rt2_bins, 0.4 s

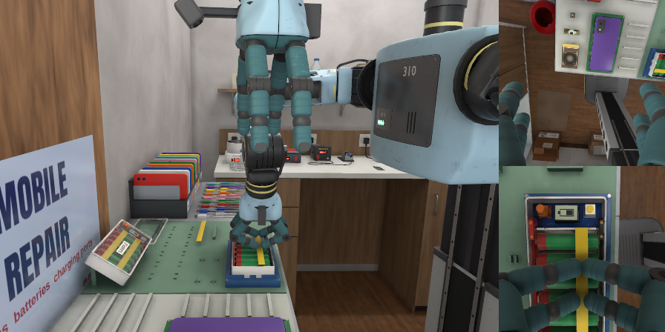R 359 -77 40, -3 -29 -96, -100 9 1, 0, tips 19 -7 109, 19 7 109, -19 9 109, -19 -9 109. L 402 251 314, 0 0 -100, 0 -100 0, 112, tips 19 66 131, 19 -66 131, -19 -66 131, -19 66 131. Base. Camera 467 617 351, -12 -97 -20, -99 12 1

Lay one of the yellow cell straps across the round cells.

0 127 129 124 129 126 126 255 128 128 128 128 128 128 128 128 128 128 128 128 128 128 128 128 128 128 0 128 128 128 128 128 128 128 128 128 128 128 128 128 128 128
